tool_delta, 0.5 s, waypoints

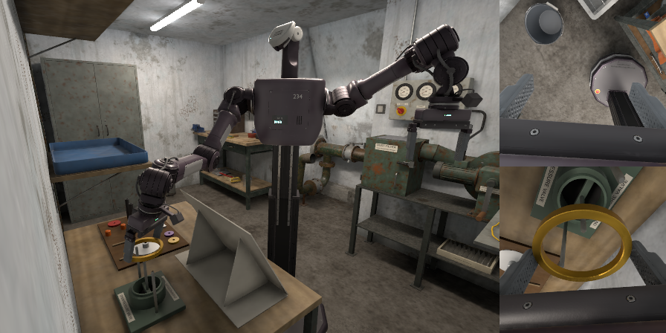R -302 406 655, -30 95 10, -32 0 -95, 105. L 490 144 671, 0 100 0, -99 0 12, 110. Base. Camera 1410, 0 25 97, 100 0 0

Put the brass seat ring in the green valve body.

R515502557501503506490 L499500500 B500500500
